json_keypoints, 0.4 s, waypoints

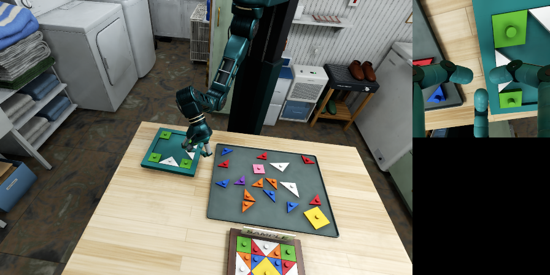R 516 184 72, 0 0 -100, -7 -100 0, 23, tips 0 -20 136, 17 10 136, -18 10 136. Base. Camera 888 580 732, -49 -48 -73, -72 69 4
{"arm": {"points": [515.8, 184.3, 192.4, 517.6, 206.1, 72.4, 514.5, 162.7, 72.4], "thumb": [0.0, -19.8, 136.0], "index": [17.2, 9.9, 136.4], "middle": [-17.6, 10.2, 136.4]}, "base": [0.0, 0.0, 0.000]}

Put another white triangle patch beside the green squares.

{"arm": {"points": [480.8, 329.2, 195.3, 480.0, 350.5, 75.3, 483.2, 307.3, 75.4], "thumb": [0.0, -19.4, 136.1], "index": [17.3, 10.1, 136.3], "middle": [-17.7, 10.3, 136.3]}}
